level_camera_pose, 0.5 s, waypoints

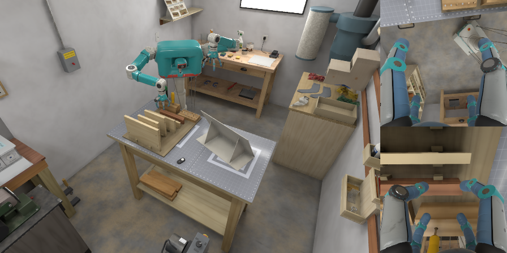R -230 1040 1543, 0 100 1, -22 -1 98, 68, tips 0 -40 123, 42 0 123, 0 42 123, -42 0 123. L 177 717 1639, 0 100 0, -99 0 -14, 126, tips 0 73 123, 73 0 123, 0 -73 123, -73 0 123. Base. Camera 2123, 0 63 77, 100 0 0
R443760636500600501478499598068t500500500i500500500m500500500r500500500 L544679660500600500401500486126t500500500i500500500m500500500r500500500 B500500500

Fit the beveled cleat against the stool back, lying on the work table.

R442765636501600501478499598044t500513498i484500498m500484498r516500498
